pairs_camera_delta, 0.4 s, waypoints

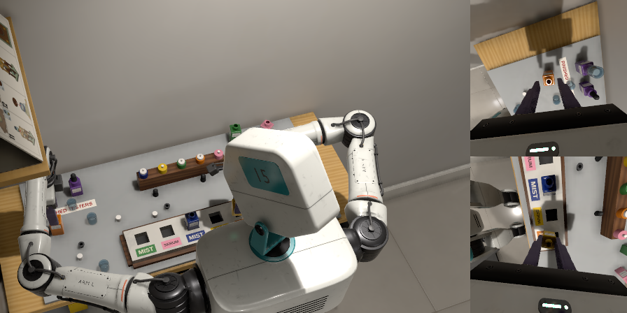R 9 136 1917, -6 59 80, -9 -80 59, 31. L -508 158 1859, -7 59 80, -21 -80 57, 47. Base. Camera 1728, 7 -59 -80

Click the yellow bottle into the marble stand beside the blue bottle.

R: position x=-60 y=+10 z=+6 rotation rx=+1.0 ry=-9.0 rz=-11.3 grip=-9 | L: position x=+0 y=+0 z=+0 rotation rx=+0.0 ry=+0.1 rz=+0.0 | base forward=+0 left=+0 turn_left=+0.0
